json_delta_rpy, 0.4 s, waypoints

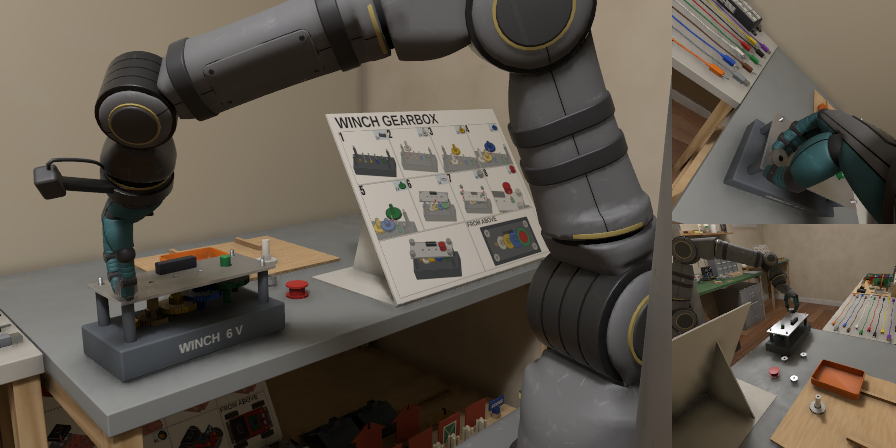R 439 268 99, -1 0 -100, 96 -27 -1, 17, tips 13 24 104, 20 53 105, 6 54 105. Base. Camera -160 508 290, 73 -65 -20, -67 -75 -1

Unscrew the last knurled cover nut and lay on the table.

{"arm": {"position": {"x": -1.2, "y": -0.7, "z": 0.2}, "rotation": {"roll": 0.2, "pitch": -0.1, "yaw": 51.3}, "grip": 0.01, "thumb": {"thumb_x": 0.7, "thumb_y": 14.4, "thumb_z": -4.7}, "index": {"index_x": -1.1, "index_y": -7.9, "index_z": -2.1}, "middle": {"middle_x": -0.6, "middle_y": -7.9, "middle_z": -3.1}}, "base": {"forward": 0.0, "left": 0.1, "turn_left": 0.0}}
